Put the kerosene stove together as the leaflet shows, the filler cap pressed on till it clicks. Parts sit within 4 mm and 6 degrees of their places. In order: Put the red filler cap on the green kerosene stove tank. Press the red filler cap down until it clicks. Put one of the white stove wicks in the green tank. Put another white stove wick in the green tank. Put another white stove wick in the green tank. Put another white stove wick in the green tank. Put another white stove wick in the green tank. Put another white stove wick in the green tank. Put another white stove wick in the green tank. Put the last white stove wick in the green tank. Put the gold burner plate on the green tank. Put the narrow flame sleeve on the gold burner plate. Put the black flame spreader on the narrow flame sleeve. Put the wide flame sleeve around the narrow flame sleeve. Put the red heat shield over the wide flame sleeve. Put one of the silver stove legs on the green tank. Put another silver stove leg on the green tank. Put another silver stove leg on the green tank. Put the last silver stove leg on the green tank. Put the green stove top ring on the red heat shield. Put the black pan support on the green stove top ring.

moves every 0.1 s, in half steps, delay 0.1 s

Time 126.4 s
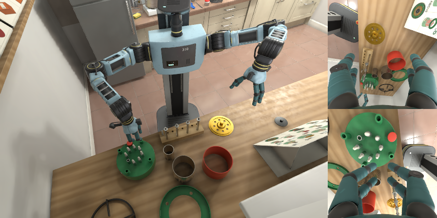C551 R449680358508600500485501599022t518481631i519519631m481519631r481481631e402629420 L581649387483598490553500415112t519566631i519434631m481434631r481566631e626614458

R540508617503428500500e470502532
R547516619503428500500e476510524
R550522616503428500500e483512517
R554530608503428500500e491512508
R557540593502428499500e502510496
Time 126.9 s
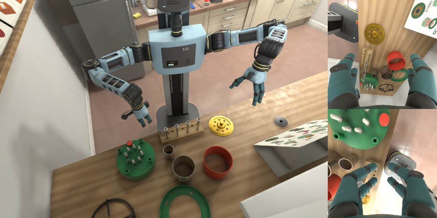C551 R458682381506600504441500581022t518481631i519519631m481519631r481481631e396630427 L581649387483598490553500415112t519566631i519434631m481434631r481566631e626614458

R557550574502428499500
R559560550502428499500
R561572528502428499500
R561576505502432499500
R557580485502436499500
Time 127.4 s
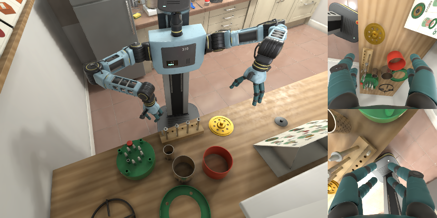C551 R469693392503600507410500543022t518481631i519519631m481519631r481481631e398632424 L581649387483598490553500415112t519566631i519434631m481434631r481566631e626614458

R548574474499446498500
R539562471499458498500
R525542477499472498500
hold
R505510493
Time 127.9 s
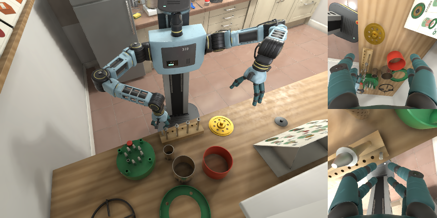C551 R477706387501600508401500513022t518481631i519519631m481519631r481481631e408637415 L581649387483598490553500415112t519566631i519434631m481434631r481566631e626614458

hold
hold
hold
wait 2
R497510503497500500500
R497524503
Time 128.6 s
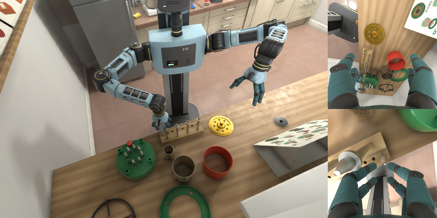C551 R478707387501600508401500511022t518481631i519519631m481519631r481481631e409638414 L581649387483598490553500415112t519566631i519434631m481434631r481566631e626614458

R497536503
R498542501
R498538501e505508496
R498530501t500505500i500496500m500494500r500504500
R498520501
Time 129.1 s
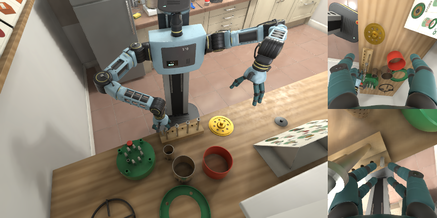C551 R478714387501600507401500511020t518482631i519518631m481518631r481481631e409640414 L581649387483598490553500415112t519566631i519434631m481434631r481566631e625615458

Rt500505500i500496500m500494499r500504500
Rt500505500i500496500m500494499r500504500
Rt500505500i500496500m500494500r500504500
Rt500505500i500496500r500504500
Rt500501500i500498500m500496500r500504500
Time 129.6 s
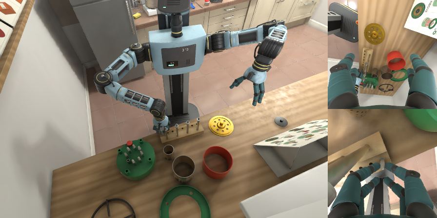C551 R477715387501600507401500511008t518489631i519513631m481510631r481487631e410640414 L581649387483598490553500415112t519566631i519434631m481434631r481566631e625615458

R500500503t500499500i500501500m500495500r500504500
Rr500504500
Rr500504500
Rr500505500
R498490501t500503499i500497499m500497499r500502499
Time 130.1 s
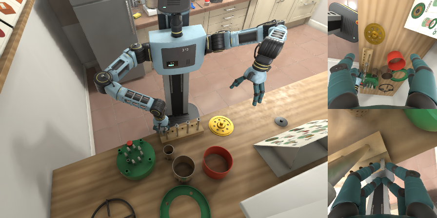C551 R478716387501600507401500511010t518489631i519514631m481506632r481492631e410640414 L581649387483598490553500415112t519566631i519434631m481434631r481566631e625615458

R498472501t500507497i500490496m500490495r500508496
R501454502500502500500t500505500i500495500m500498500r500504500
R504442505500506500500t500503499i500495498m500494497r500506498
R513436510500516500500t500506497i500489495m500488494r500512494
R526430520500534500500t500510495i500483492m500482490r500517491
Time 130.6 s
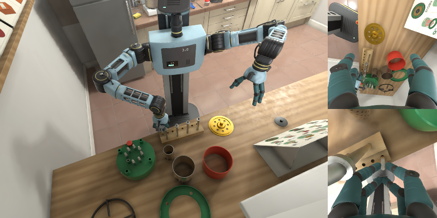C551 R478707387501600506401500514006t518491631i519512631m481505631r481493631e409637414 L581649387483598490553500415112t519566631i519434631m481434631r481566631e625615458

R541426529500550500500i500484493
R552424535500562500500
R556424537500568500500
R553426537502570499500
R545428533502570499500
